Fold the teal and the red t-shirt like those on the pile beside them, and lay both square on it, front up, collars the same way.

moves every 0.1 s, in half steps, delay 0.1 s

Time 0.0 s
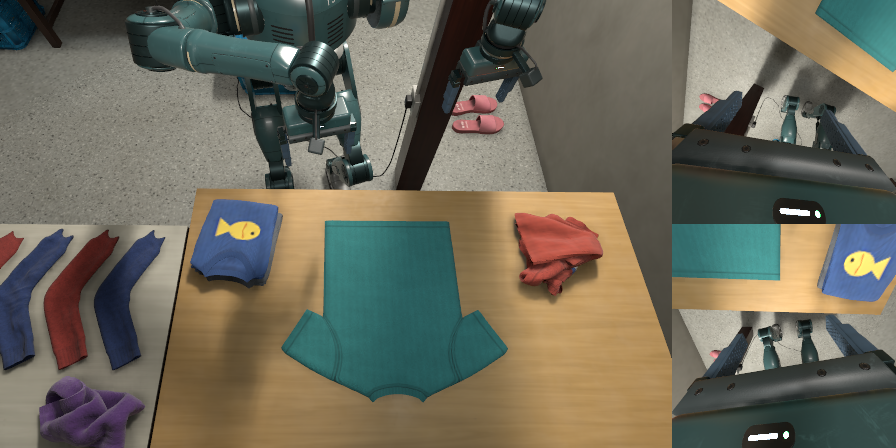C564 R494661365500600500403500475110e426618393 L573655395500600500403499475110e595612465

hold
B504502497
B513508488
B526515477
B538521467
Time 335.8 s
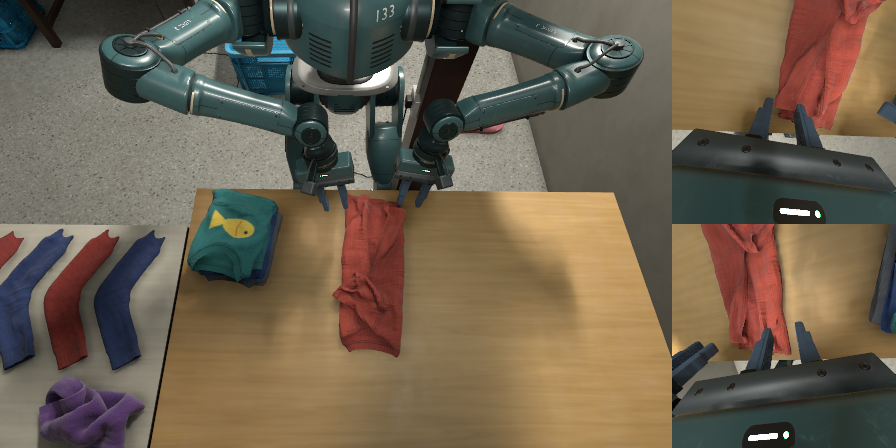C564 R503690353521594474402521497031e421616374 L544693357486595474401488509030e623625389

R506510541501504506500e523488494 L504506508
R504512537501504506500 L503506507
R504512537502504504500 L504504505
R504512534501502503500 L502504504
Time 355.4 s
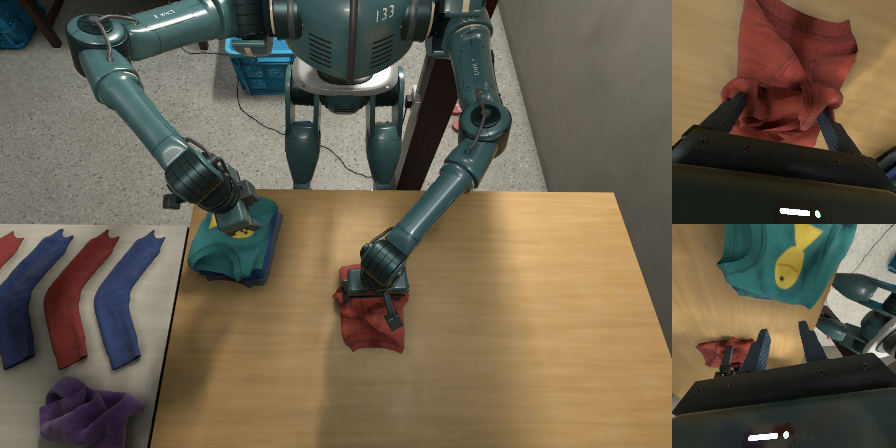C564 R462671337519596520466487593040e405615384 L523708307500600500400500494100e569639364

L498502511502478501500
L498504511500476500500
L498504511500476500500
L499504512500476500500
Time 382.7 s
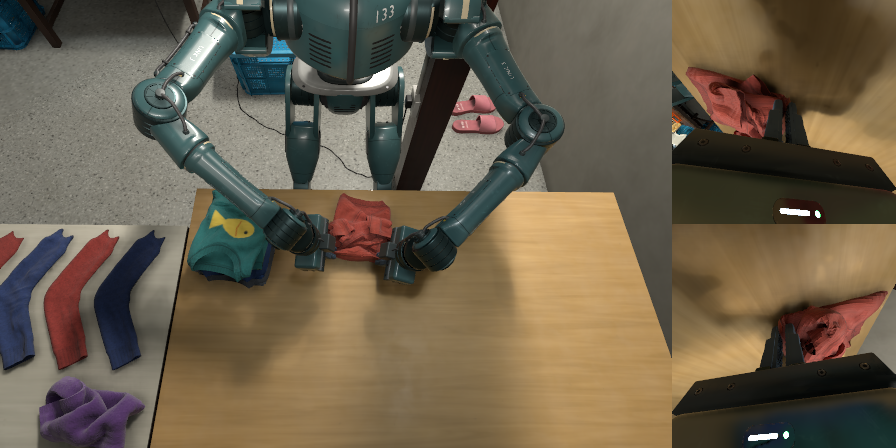C564 R501709332539591515509481598006e425633369 L529709329466591525481519404006e597647370

R499472502501502498500 L500472500500490500500
R499470502501502498500 L502470501500490500500
R498468503498502499500 L502468501500492500500
R499468504497502501500 L501468503499496502500
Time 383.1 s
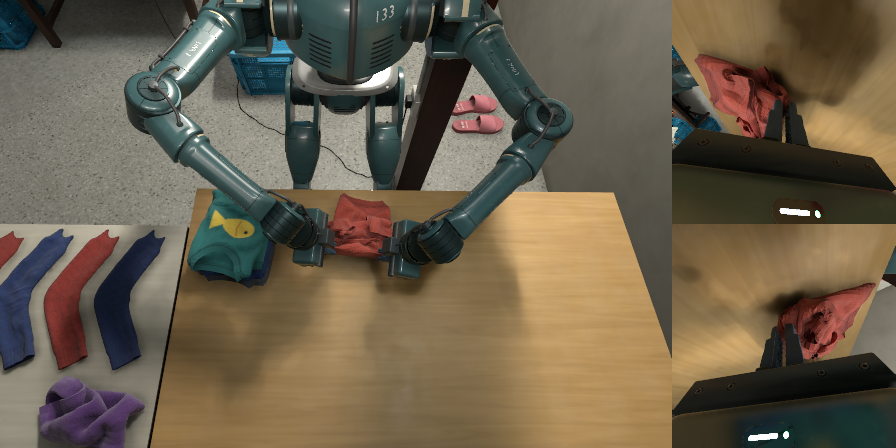C564 R501703333540591514510480598006e424631370 L529703330465591523487519403006e599644371

R499466504497502501500 L501466503496498502500
R500466507497500501500 L501464506
R500464510494500501500 L502464508496500499500
R500464510 L500464510496500499500
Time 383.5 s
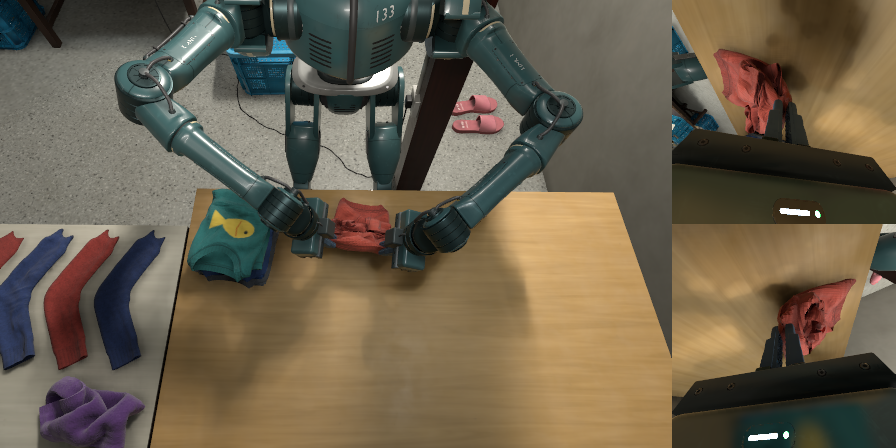C564 R501696334540591511511483598006e422626371 L529696331464591520488517402006e602641372

R500462510496502499500 L500462510494500501500
R499462512496500499500e493468510 L500462510494502501500
R499462512494500501500e492466512 L500462510494500501500
R499462512493500503500 L500462510494500501500
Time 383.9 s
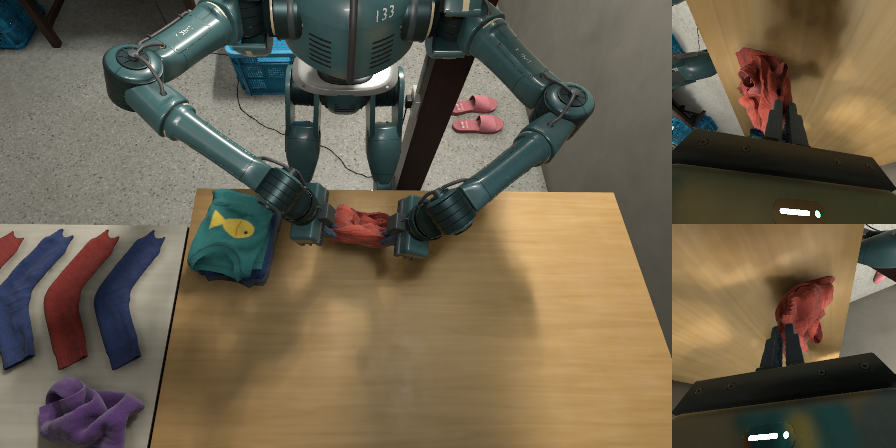C564 R501687337540592507511488599006e420619374 L529686333463592516488512402006e606636374

R499462512492500502500 L500460510493500500500
R498460513493500500500 L499460512493502500500
R498460513493502500500 L499460512492502502500
R499462512493502503500 L499462512492500502500
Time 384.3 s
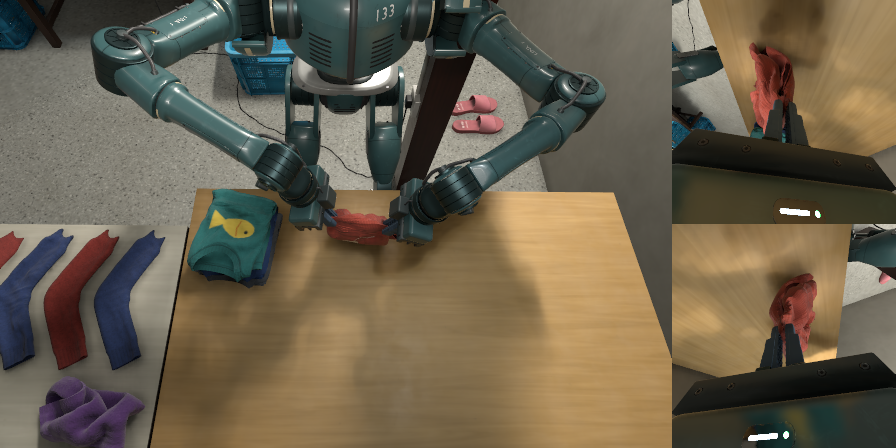C564 R501678340539592501512494599006e417613377 L529678336463592511487507401006e608632376

R499464509493500503500 L499462509492500502500
R498464506493500500500 L498462506494500501500
R498464503493500500500 L498464503494500501500
R497464501494500501500 L497464501493500500500e504474508
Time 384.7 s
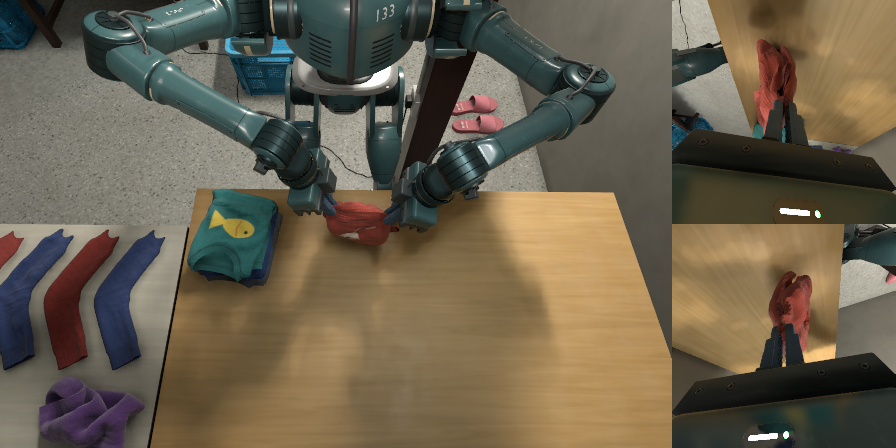C564 R501670341538592496513499599006e416609380 L528670337462592506487501401006e610628377

R498464499494500501500 L498466499493500500500e501474506
R496468499492500502500 L497466498493500500500e501486503
R494468498492500502500 L495468497492500502500e499488502
R492472497494500501500 L494472498
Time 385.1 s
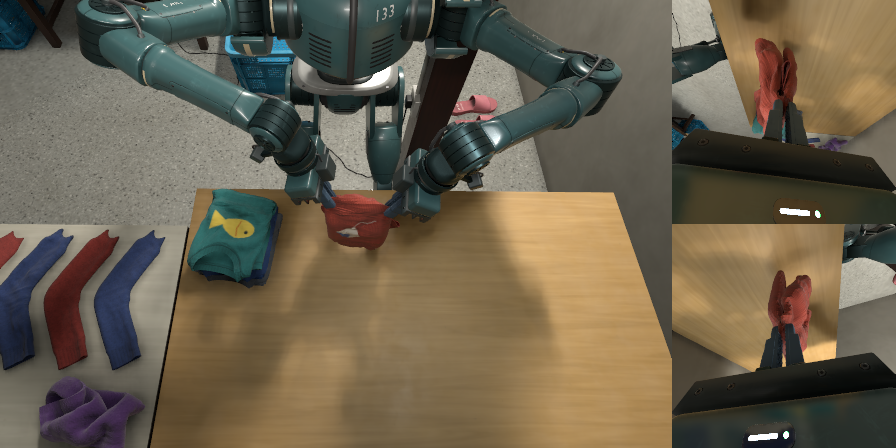C564 R500664341537592491513504599006e415606382 L528663337462592502487496401006e610625378

R493472496494500501500 L494472498494500501500
R495474497494500501500 L493472496494500501500
R495474497494500501500e497482512 L495476497494500501500
R495478497494500501500 L495478497494500501500
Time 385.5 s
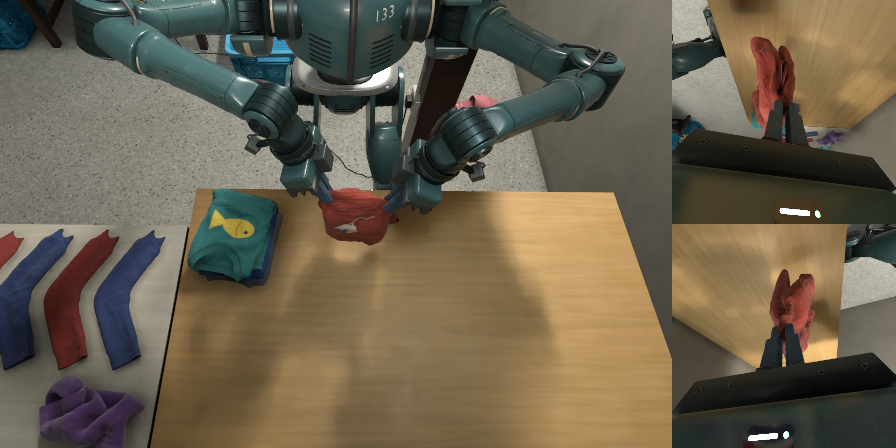C564 R499657340537592487513509599006e414602384 L526657336461592497487492401006e609621378

R497488498
L498496499
hold
R500500500
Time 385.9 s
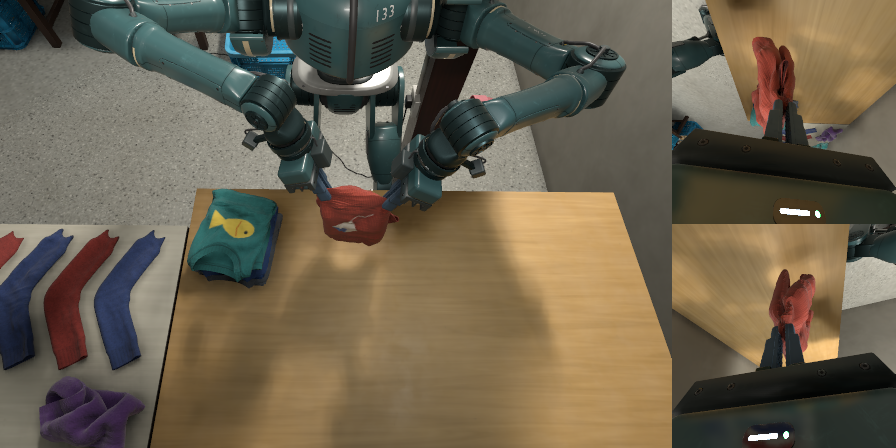C564 R498656340536592486513510599006e414601385 L526655336461592496487490401006e609621378

hold
hold
hold
hold
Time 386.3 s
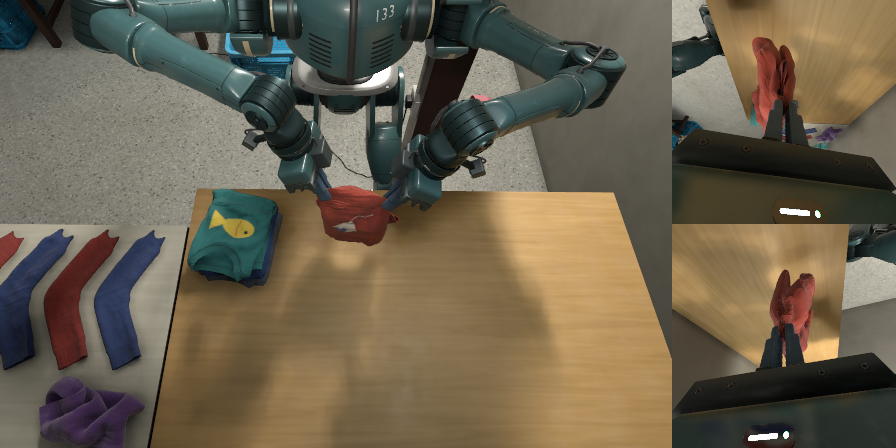C564 R498656340536592486513510599006e414601385 L526655336461592496487490401006e609621378

hold
hold
hold
hold
hold
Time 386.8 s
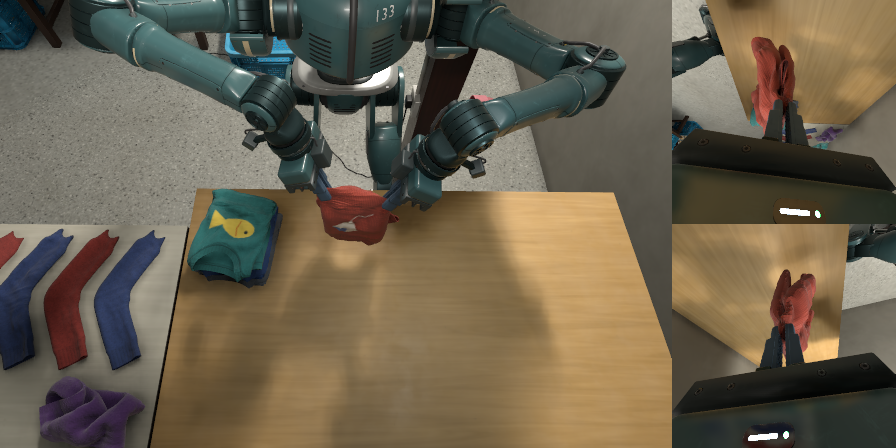C564 R498656340536592486513510599006e414601385 L526655336461592496487490401006e609621378

hold
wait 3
R498494496498500499500 L499494497498500499500
R496488492498498499500 L497490493
R493484488497498501500 L494486491497498501500
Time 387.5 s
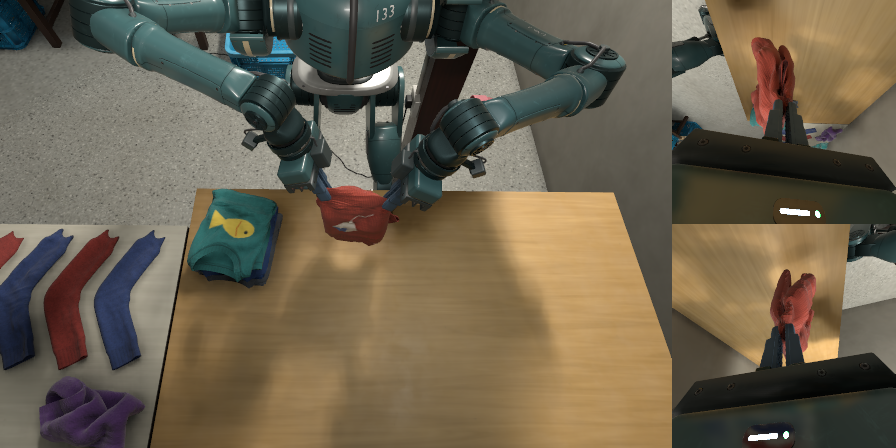C564 R498655339537592486512511599006e414601385 L526655336461592496487490401006e609620378

R493484488497498501500 L492484490497496501500
R493482486497498501500 L493480488497496501500
R491480484496498499500 L492480487496498499500
R491480484 L492480487496498499500
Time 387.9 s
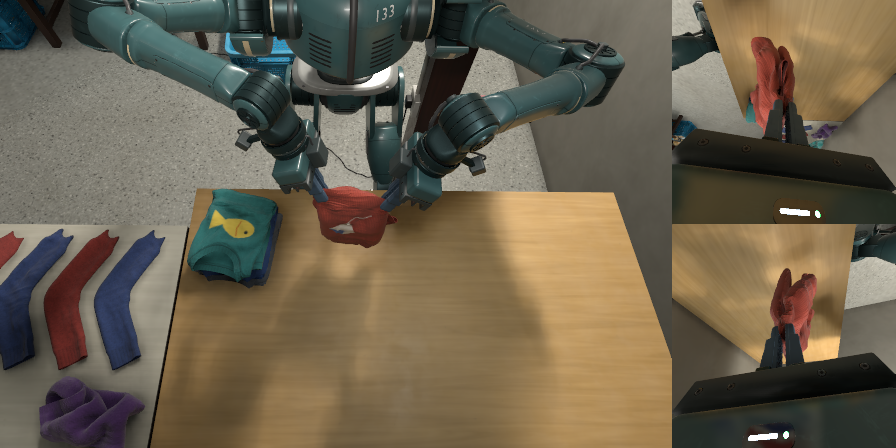C564 R497651336537592484510513599006e413601386 L524651333461592493489487401006e606618377

R491478484497498501500 L492478487496496499500
R494478484497496501500 L493478488
R494480484496498499500 L493480488496498502500
R493482486496498499500 L493482488496498502500
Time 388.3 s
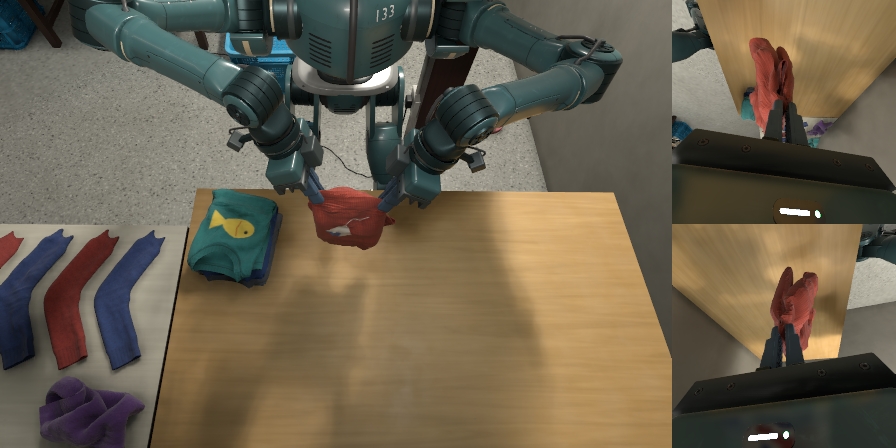C564 R495646333537591483509515598006e414601386 L522646330461591489491485402006e604616377

R492482487 L492484490497498501500
R493484488497498501500 L494486491497498501500
R497488491497498501500 L496488492497498501500
R499492494 L499492494
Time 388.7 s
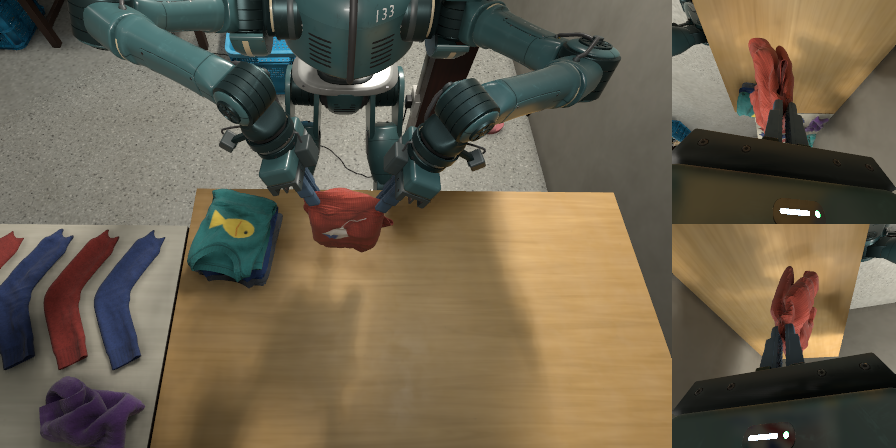C564 R494643330538591482508517598006e414601386 L521643329460591487492483402006e603615376

hold
hold
hold
L500500500 B500499500
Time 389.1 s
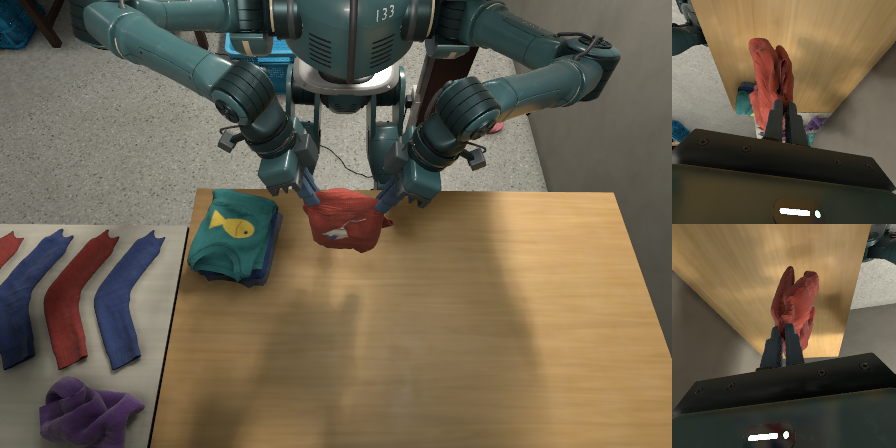C564 R493642330538591481507517598006e414601386 L521643328460591487493483402006e602614376

B500496499
B501491498
B501485497
B501480497
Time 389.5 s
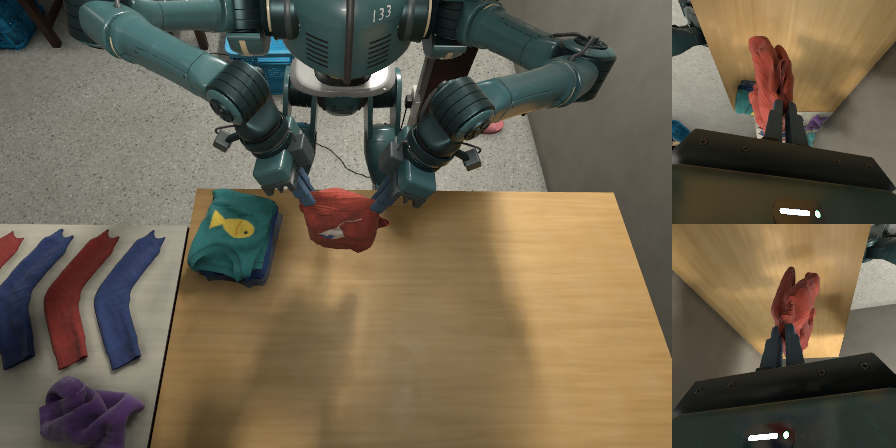C564 R490642330537591481508517598006e410601386 L517643328460591487492483402006e598614375

B501475496
B502472495
B502468494
B502466494
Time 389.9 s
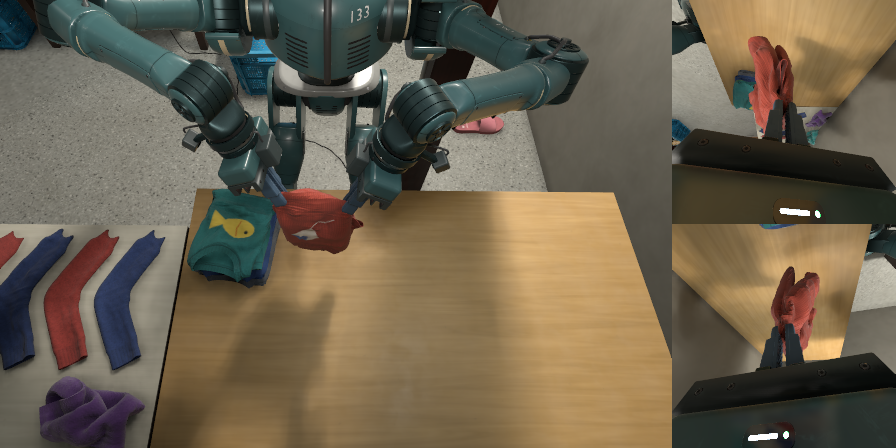C564 R476642329537591481509517598006e397601387 L503643327460591488491483402006e585614373

B502464494
B502464493
B501464493
B501464494
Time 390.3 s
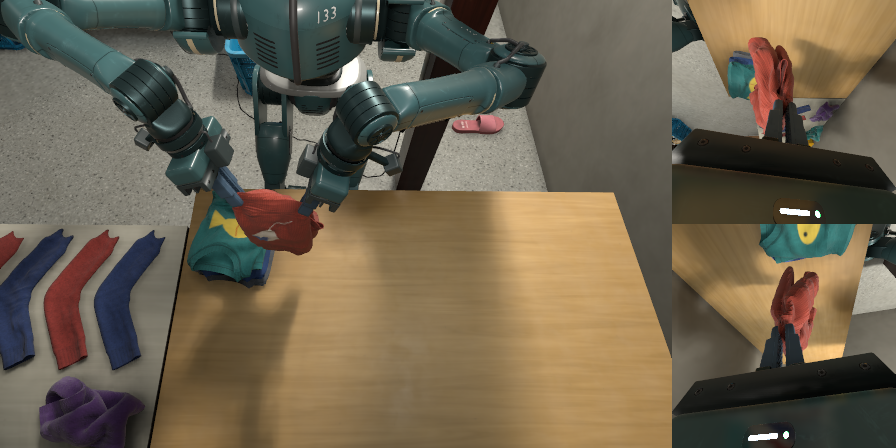C564 R458643329537591480511517598006e380601388 L485643326460591488489483402006e568614371

B502466494
L500500500 B502468494
B502472495
B501476496
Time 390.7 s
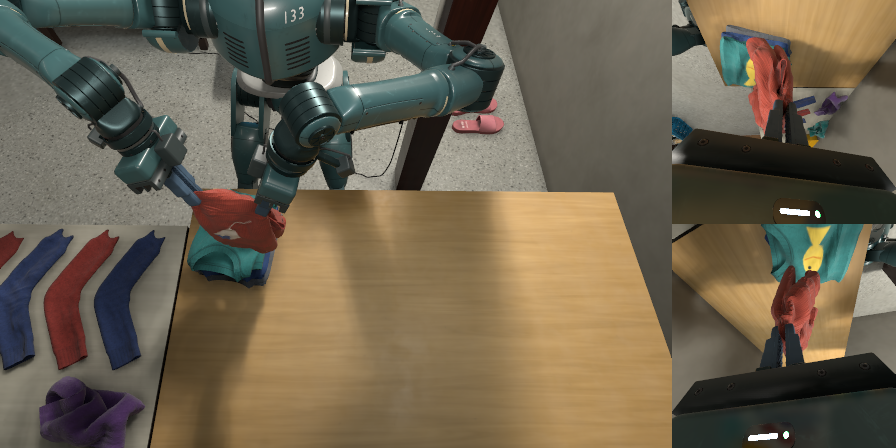C564 R441643330537591479513517598006e365601390 L469643326460591489487483402006e552614369

B501480496
B501485497
B501490498
hold
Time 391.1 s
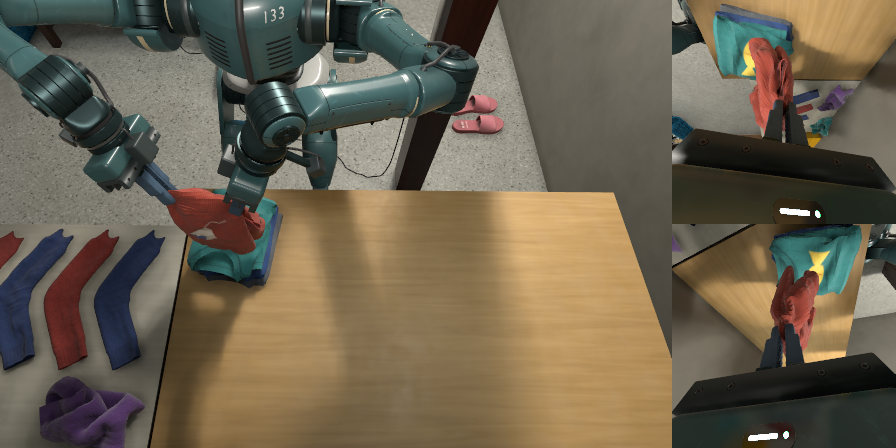C564 R434642330537591479513517598006e359601390 L461643326460591489486483402006e546614369

hold
hold
hold
hold
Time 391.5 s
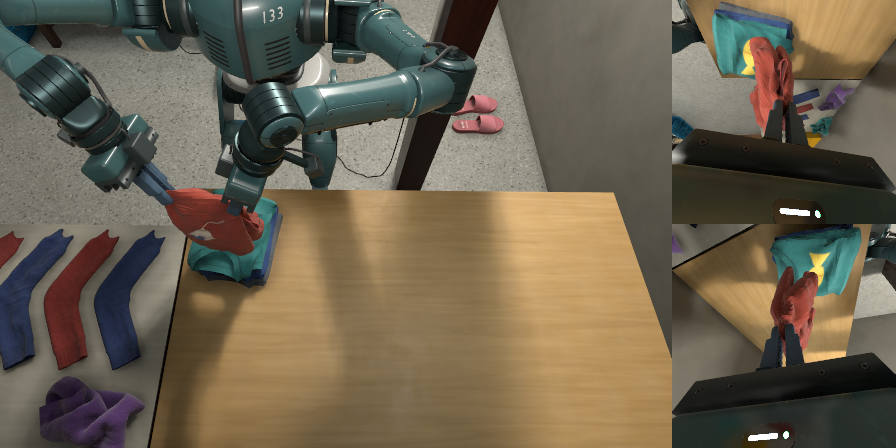C564 R434642330536591479513517598006e358601391 L461643326460591489486483402006e545614369

hold
hold
hold
hold
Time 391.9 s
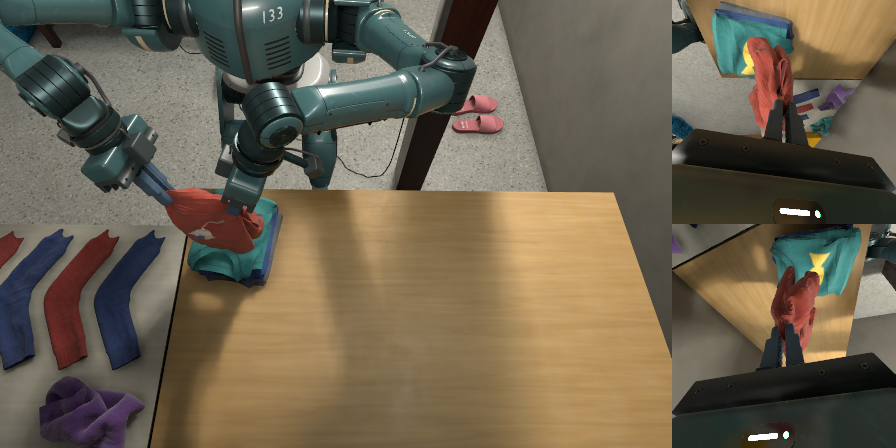C564 R433642330536591479514517598006e358601391 L461643326460591489486483403006e545614369

hold
hold
hold
hold
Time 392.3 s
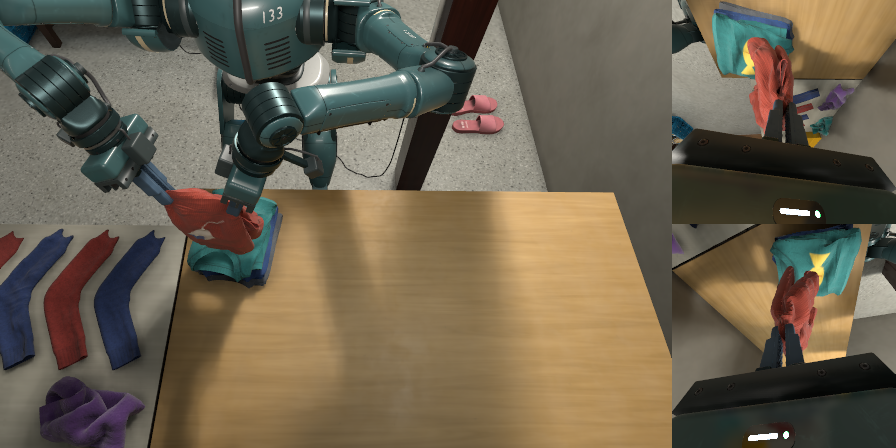C564 R433642330536591479514517598006e358601391 L461643326460591489486483403006e545614369

hold
hold
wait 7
R498500492497500501500 L498500492497500501500
R494500484494500501500 L494500484494500501500
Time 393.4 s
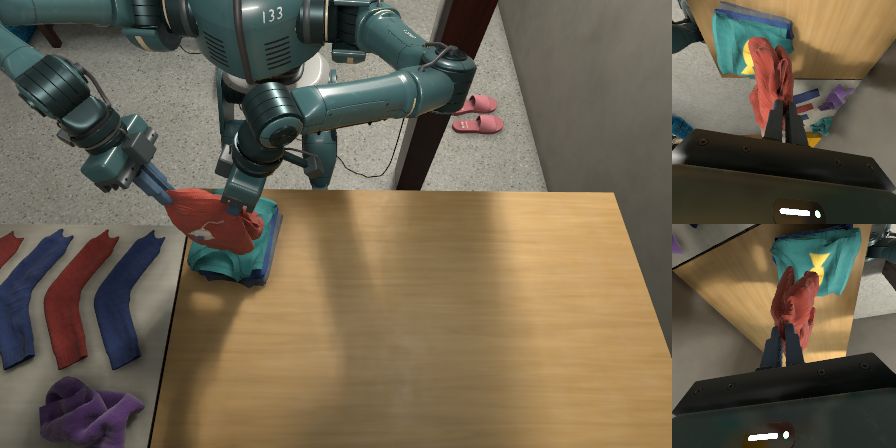C564 R433642329536591478513518597006e358601390 L460643326460591489486482403006e545614368

R493500478494500501500 L493500478494500501500
R492502476494500501500 L491502477494500501500
R492502473492500502500 L491502474493500500500
R492502473492500502500 L492502473493500500500
